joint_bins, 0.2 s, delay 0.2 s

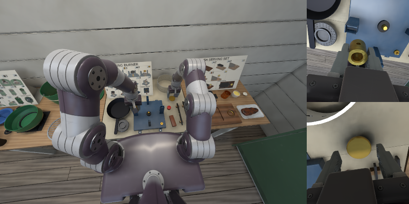R joints 5 51 16 82 0 30 -5, 508 -226 50, -1 0 -100, 1 -100 0, 72. L joints -22 12 17 123 -1 28 23, 338 80 195, 0 1 -100, 0 -100 -1, 36. Torso joints 722. Base. Camera 11 -7 802, 51 -5 -86, -10 -100 0

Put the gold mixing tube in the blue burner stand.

128 128 128 128 128 128 128 195 117 150 132 111 128 119 139 0 128 128 128 128
